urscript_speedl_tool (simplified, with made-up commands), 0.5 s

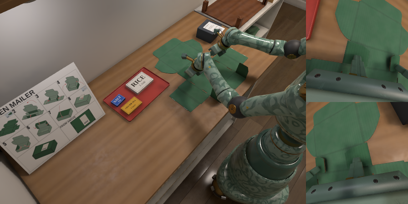R 317 962 1025, -48 86 18, 68 23 69, 0. L 197 962 904, -20 86 47, 68 -22 70, 0. Base. Camera 989, 0 81 59, 100 0 0

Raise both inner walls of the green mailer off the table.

right: speedl(in_tool([0.026, 0.039, -0.164, -0.07, -0.01, -0.04]), a=5)
right: rq_move(254)
left: speedl(in_tool([0.024, -0.041, -0.164, 0.06, 0.00, 0.03]), a=5)
left: rq_move(255)
set_base([0.000, 0.000, 0.000])
